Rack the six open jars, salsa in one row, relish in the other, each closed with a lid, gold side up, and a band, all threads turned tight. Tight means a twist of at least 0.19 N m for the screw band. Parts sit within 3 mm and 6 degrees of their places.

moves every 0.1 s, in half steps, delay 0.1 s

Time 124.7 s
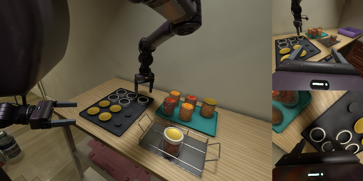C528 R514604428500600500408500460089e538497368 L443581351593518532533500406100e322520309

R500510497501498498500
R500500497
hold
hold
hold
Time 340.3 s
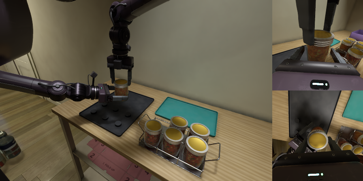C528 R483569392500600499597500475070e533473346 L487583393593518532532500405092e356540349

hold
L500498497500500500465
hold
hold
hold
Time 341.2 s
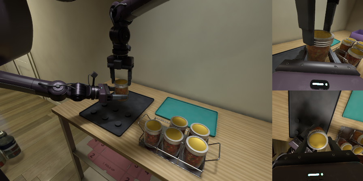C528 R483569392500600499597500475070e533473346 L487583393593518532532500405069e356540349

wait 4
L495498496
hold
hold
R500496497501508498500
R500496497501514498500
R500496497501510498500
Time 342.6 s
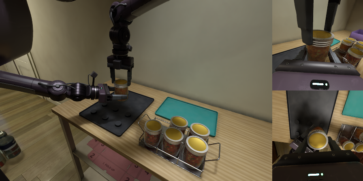C528 R483569392500600499595500468070e533473346 L487583393593518532532500405069e356540349

L496496499501498498523
hold
hold
R500496497
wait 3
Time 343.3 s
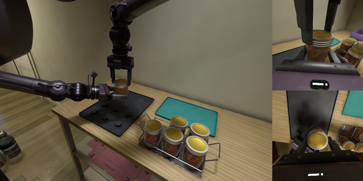C528 R483569392500600499595500468070e533473346 L487583394593518532533500405069e356540349

hold
hold
hold
R501496498 L498498496
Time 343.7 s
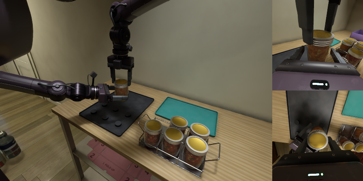C528 R483569392500600499595500468070e533473346 L487583394593518532533500406092e355540349

R519496505
R529496508
R483496492
R437496474
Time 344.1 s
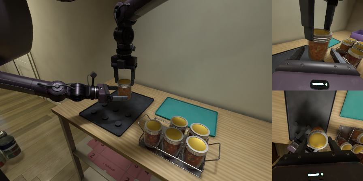C528 R487569393500600499595500468070e533472344 L487583394593518532533500406092e355540349

R461494485
R516494505
R547496514e506482472
R543498510e506488476
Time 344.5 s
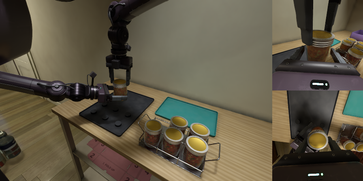C528 R483569392500600499595500468070e533473347 L486583394593518533533500406092e355540349

R486496492e499508507
R436494475501500498500
R459494488
R509496505
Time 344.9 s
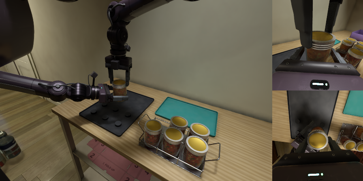C528 R479569391500600500595500468070e533475347 L487583393593518532533500406092e355540349

R516496502
R502496494
R508496499
R521496506
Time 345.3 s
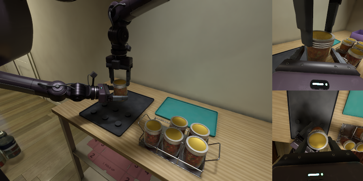C528 R482569391500600500595500468070e533474346 L487583393593518532533500406092e355540349

R510496503
R491496495
R488496493
R492494494
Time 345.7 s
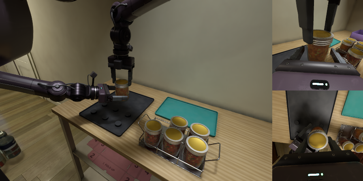C528 R483569392500600500595500468070e533473346 L487583394593518532533500406092e355540349

R488494493
R485496493
R506496499
R525496507
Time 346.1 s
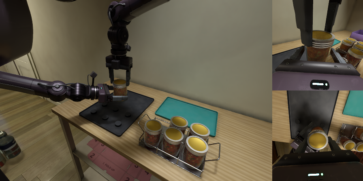C528 R481569391500600500595500468070e533474347 L487583393593518532533500406092e355540349

R513496503
R491496493
R486496492
R491496495
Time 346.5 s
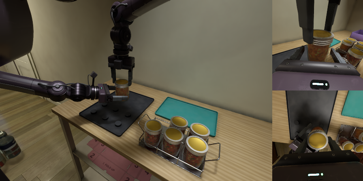C528 R484569392500600500595500468070e533473346 L487583393593518532533500406092e355540349

R486496495
R485496493
R506496499
R526496505
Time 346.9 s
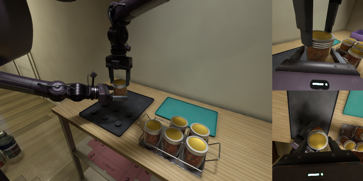C528 R481569391500600500595500468070e533474347 L487583394593518532533500406092e355540349

R514496501
R489494494
R485494493
R490496497
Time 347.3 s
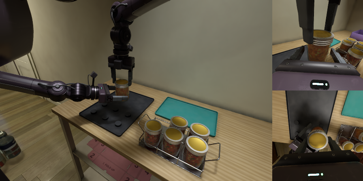C528 R483569392500600500595500468070e533473346 L487583393593518532533500406092e355540349

R486496495
R486496492
R507496498
R528496506
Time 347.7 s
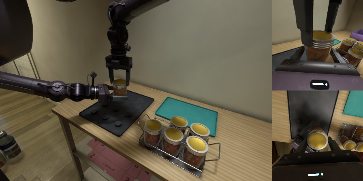C528 R481569391500600500595500468070e533474347 L487583394593518532533500406092e355540349

R515496504
R489496494
R485494493
R488494496
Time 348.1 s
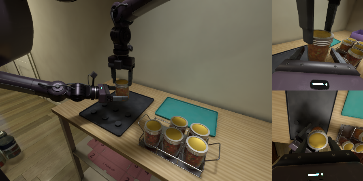C528 R484570392500600500595500468070e533473346 L487583393593518532533500406092e355540349

R485496493
R485496491
R507496501
R528496509
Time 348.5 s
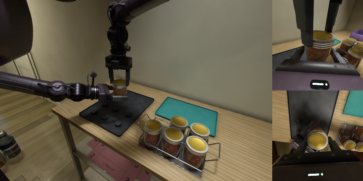C528 R481569391500600500595500468070e533474347 L487583394593518532533500406092e355540349

R516496502
R491496493
R485496493
hold
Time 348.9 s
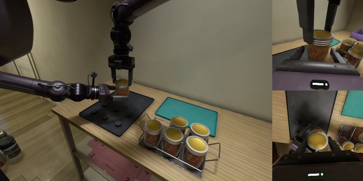C528 R484569392500600500595500468070e533473346 L487583393593518532533500406092e355540349

hold
R498494496
hold
hold
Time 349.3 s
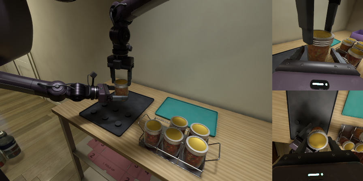C528 R483569392500600500595500468070e533473346 L487583394593518532533500406092e355540349

hold
hold
R496496499
R496496499
R496496499
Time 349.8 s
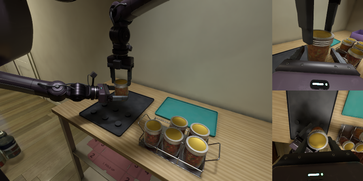C528 R483569392500600500595500468070e533473346 L487583393593518532533500406092e355540349

hold
hold
hold
L498498496500500500465
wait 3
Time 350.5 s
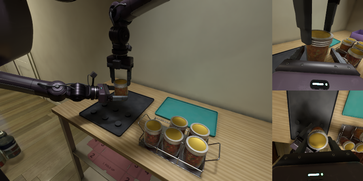C528 R483569392500600500595500468070e533474347 L487583393593518532533500406092e355540349

hold
hold
hold
hold
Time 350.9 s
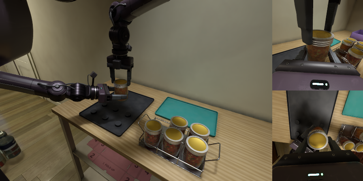C528 R483569392500600499595500468070e533474347 L487583394593518533533500406069e355540349

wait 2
R498496499502508501500
R498496499502514501500
hold
R497496498501508498500
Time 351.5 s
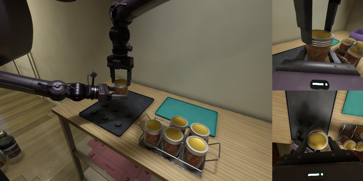C528 R483569392500600499593500465071e533473346 L487583393593518531531500405069e355540349

hold
hold
R498496499 L498498499500496500531
hold
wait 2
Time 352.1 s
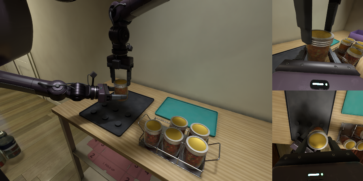C528 R483569392500600499593499464070e533474347 L487583393594518530531500405069e355540349

L498498499
hold
hold
hold
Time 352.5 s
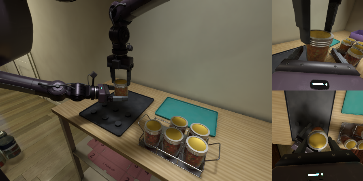C528 R483569392500600500592500462070e533473347 L487583393593518532532500405100e355540349

hold
hold
R505496494500496500500 L479496491
R514496488500494500500 L456496481e458500503
R526494480500488500500e504482468 L428496472
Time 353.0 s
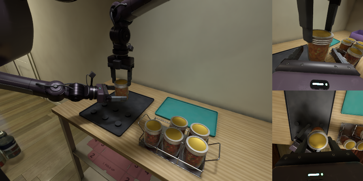C528 R484569392500600500593500463070e533473346 L484583393593518532533500406100e354540349

R538494471500482500500 L404496464
R555496464500480500500 L386496458
R573496455500478500500 L377496453
R589496447500478500500 L373496452e388474469
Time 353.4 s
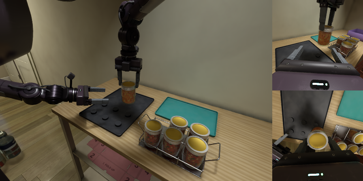C528 R494569385500600499597500476070e533466336 L462582385593518532533500406100e333540346

R598496442501478498500 L373496452e392464467
R598496442501476498500 L374496453e398458459
R592496447498476499500 L377496453e405452452
R577496456498476499500 L383496458e418450452
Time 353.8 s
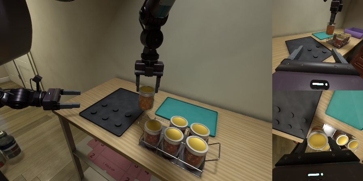C528 R516569373500600500600500494070e529453319 L434581375593518532533500406100e308532338

R561500464501476498500 L400498463e435452457
R546510473501478498500 L428498472
R533520480498478499500 L453498482
R517530488498480499500 L477500490
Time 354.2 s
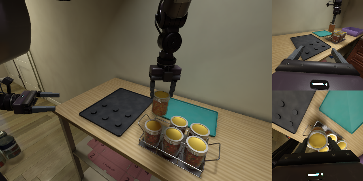C528 R528571366500600500599500512070e526448314 L414581368593518532533500406100e293522328

R505540494500484500500
R500552497500490500500
R497558498
R497556498
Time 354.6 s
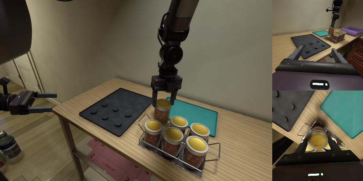C528 R530583365500600499598500522070e529451320 L413581368593518532533500405100e291520327

R498550496
R498540496
R497530498e507526518
R497520498e504520511
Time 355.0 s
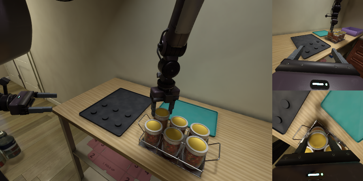C528 R530594365500600499598500522070e532458327 L413581368593518532533500405100e291520327

R500510497
hold
hold
hold
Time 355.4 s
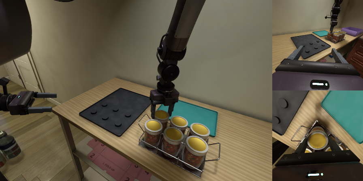C528 R530596365500600499598500522070e533461329 L413581368593518532533500405100e291521327

hold
hold
L498500499
hold
hold
R498500499500500500518
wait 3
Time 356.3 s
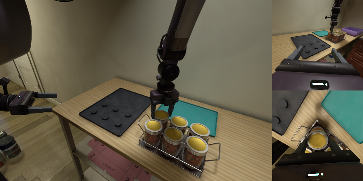C528 R530596365500600499598500522072e533461329 L413581368593518532533500405100e291521327

hold
hold
R498496496
R499480494
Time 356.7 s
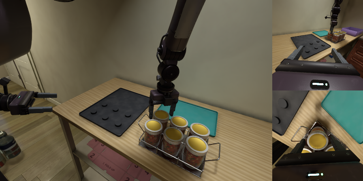C528 R530597365500600499598500522088e533461329 L413581368593518532533500405100e291521327

R501460493
R505436481
R513416467
R524410443
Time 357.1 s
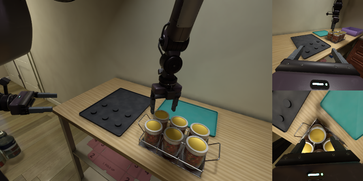C528 R531586363500600499598500522088e531455323 L413581368593518532533500405100e291521327

R533414422e449428422
R535430419e449440432
R532448423
R524466443
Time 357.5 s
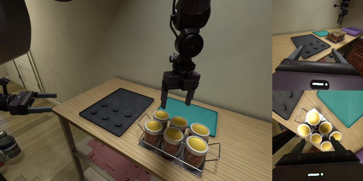C528 R538569346500600500598500522088e520440307 L413581368593518532533500405100e291521327

R515480464
R507490481
hold
hold
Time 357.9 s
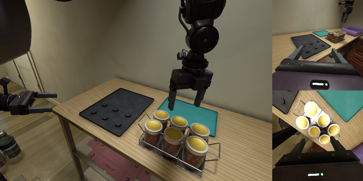C528 R541565340500600499598500522088e515435303 L413581368593518532533500405100e291521327

hold
hold
hold
hold
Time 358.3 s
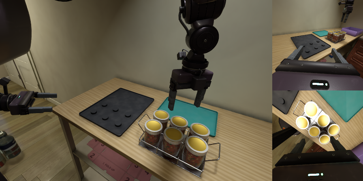C528 R541565340500600499598500522088e515435303 L413581368593518532533500405100e291521327

hold
hold
hold
hold
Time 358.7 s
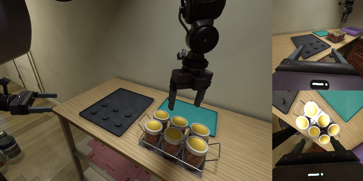C528 R541565340500600499598500522088e515435303 L413581368593518532533500405100e291521327

done
